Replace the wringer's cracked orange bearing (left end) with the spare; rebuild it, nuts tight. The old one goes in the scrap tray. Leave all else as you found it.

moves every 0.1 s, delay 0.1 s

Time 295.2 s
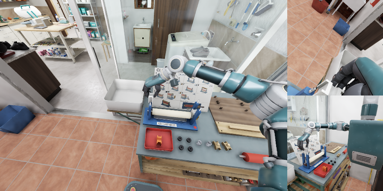C546 R512604350500600500401500513020t515530624i521564626m503564625r488558622l472561609e594553293

hold
hold
hold
Rr500504499l500508501
Rr501506501
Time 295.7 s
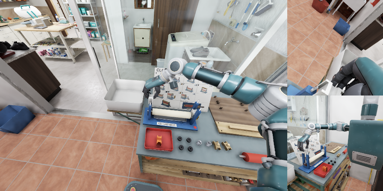C546 R512605350500600500401500514020t515530624i521564626m503564625r488559621l472562609e594553293

Rr501509503l500508501
Rr501509502l500508500
Rr500509502l501508500
Rr500509502l501509500
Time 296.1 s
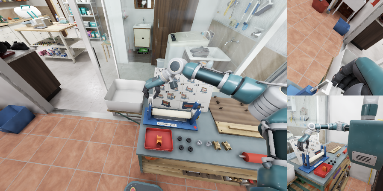C546 R512605350500600500401500514020t515529624i521564626m503564625r489570624l472573610e594553293

Rr500509501l501509499
Rr500509501l502509499
Ri500488496r499509501l502509498
Rr499509500l502508498
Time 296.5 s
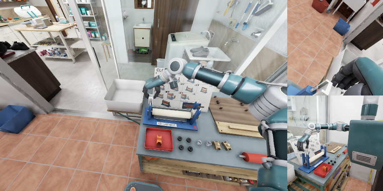C546 R512605350500600500401500514020t515529624i521564626m503564625r489581626l474584609e594553293

hold
hold
R498502500499498502500
R498504501498497503500e497505503
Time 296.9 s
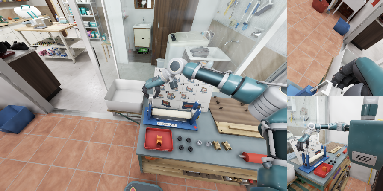C546 R512605350499600499401499513020t515529624i521564625m503564625r488587625l475589608e594554293

R498507501
R499507501
R499507499
R499505499
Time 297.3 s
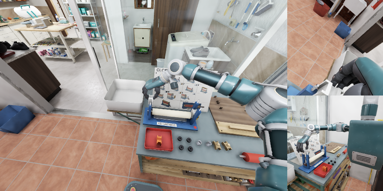C546 R512608351497600498401498511020t514529624i521564625m503564625r488587625l475589608e593555294

R499503499
hold
R498500499
hold
hold
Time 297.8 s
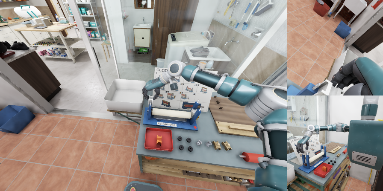C546 R512609351497600498401498511020t515529624i521564625m503564625r488587625l475589608e593556294

hold
R499506499
R499514499
R499521499
R499524499500501500500
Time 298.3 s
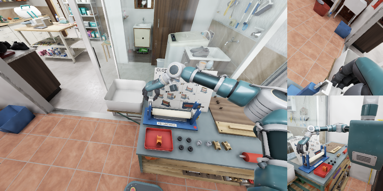C546 R512612351497600498401498511020t514529624i521564625m503564625r488587625l475589608e593559294

R499525498
R498525498500501499500e497510501
R498521499500501496500e494504504
R497517499500500493500e491498507
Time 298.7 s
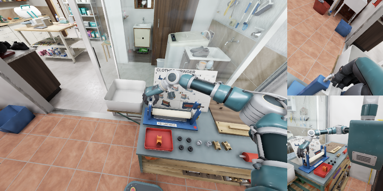C546 R512623351498600498401499512020t515529624i521564625m503564625r488587625l475589608e591563294

R497514499500500492500
R497512499499500492500
R498511499499500492500
R498509499499500492500
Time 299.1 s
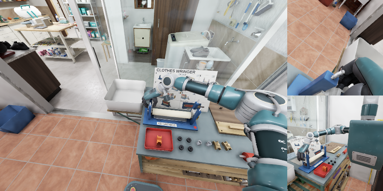C546 R511629351509600497401509512020t514529624i521563625m503564625r488587625l475589608e587561297

R499506499
hold
hold
Rt501511497i500495498m500497499r500505500l500503499
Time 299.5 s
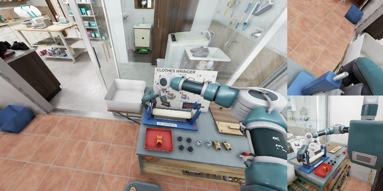C546 R511630351514599496402514512020t514528624i521563625m503563625r488587625l475589608e586561298

Rt500499500i500499500m500499500r500500501l499500500
Ri500501500m500501500r500501500l500501500
Rt500499500i500502500m500502500l500501500
Rt500499500i500502500m500502500r500502500l501501500
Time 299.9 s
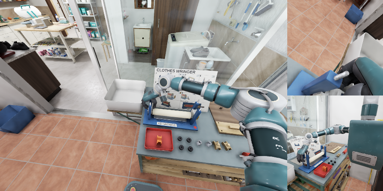C546 R512631351514599496402515512024t514526624i521565625m503565625r488588625l474591607e586561298

Rt500497500i500502500m500503500r500503500l501503500
Rt500491500i500510500m500511500r500510499l500505499
Rt500486500i500518500m500516500r500512498l499507498
Rt501489500i500514500r500511498l498505498
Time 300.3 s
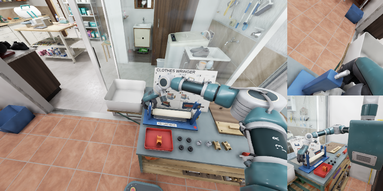C546 R512631351514599496402515512041t514518624i521574625m503575625r488597625l474596606e586561298

Rr499508498l498501500
Rm501502500r500505498l499499501
Rt500499500l500497502
R499496499500500502500r500502499l500496502
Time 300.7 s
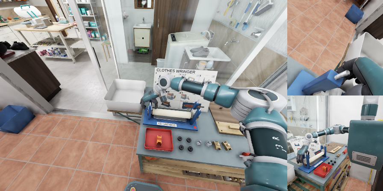C546 R512631351514599496402515512055t515512624i521582625m504582625r488606622l473596607e586561298

R500490499501500506500l500496501
R501484498502500509500l500496501
R502480498502500510500r500499500l500497501
R501476499501500508500r500497500l500497501
